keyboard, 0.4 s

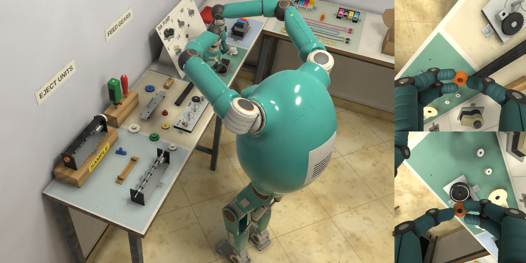R 174 1158 1700, 11 99 12, -61 -3 79, 13, tips 0 -17 129, 12 12 131, -12 13 131. L 126 1196 1572, -1 99 10, -93 3 -37, 13, tips 0 17 129, 12 -15 131, -12 -10 130. Base. Camera 2149, 4 72 69, 100 -5 0

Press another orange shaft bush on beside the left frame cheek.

R> x13 L> x13 B -1 5 0.5
